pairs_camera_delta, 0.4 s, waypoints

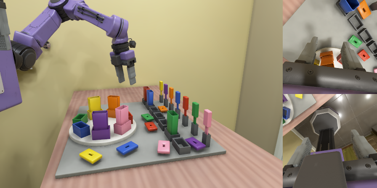R -271 -81 287, 1 96 27, -14 27 -95, 94. L -60 -58 746, 15 90 41, 76 16 -62, 55. Base. Camera 1174, -1 -96 -27

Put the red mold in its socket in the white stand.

R: position x=+0 y=+0 z=-1 | L: position x=+70 y=-13 z=+104 rotation rx=+0.7 ry=+30.7 rz=+8.6 | base forward=+0 left=+0 turn_left=+0.0
